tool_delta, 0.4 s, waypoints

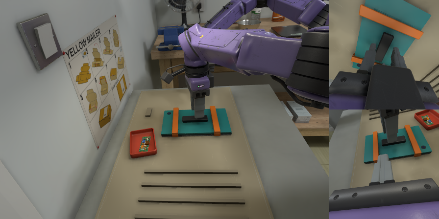R 96 359 678, -7 45 -89, -100 0 8, 0. L 64 382 564, 1 100 0, 12 0 -99, 36. Base. Camera 449, -6 55 83, 99 10 0

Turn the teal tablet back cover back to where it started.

R500500500 L492498511501500522500
